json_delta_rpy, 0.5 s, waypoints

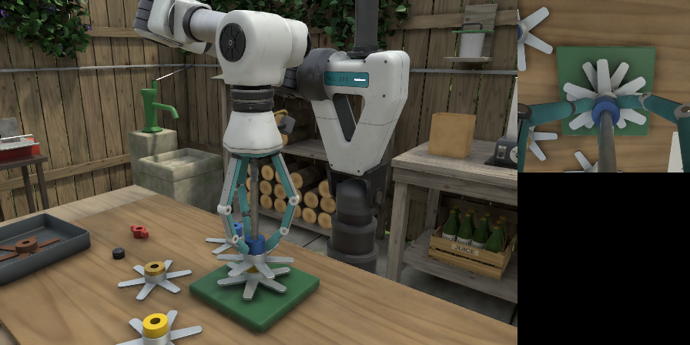R 500 121 98, 0 0 -100, 43 91 0, 28, tips 0 -19 200, 20 11 199, -17 10 199. Base. Camera 873 512 376, -67 -68 -29, -71 70 -1

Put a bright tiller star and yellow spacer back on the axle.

{"arm": {"position": {"x": 0.0, "y": 0.0, "z": 40.0}, "grip": 0.28, "thumb": {"thumb_x": 0.0, "thumb_y": -12.3, "thumb_z": 0.0}, "index": {"index_x": 8.4, "index_y": 5.1, "index_z": 0.0}, "middle": {"middle_x": -9.9, "middle_y": 5.7, "middle_z": 0.0}}, "base": {"forward": -0.9, "left": 0.0, "turn_left": 0.0}}
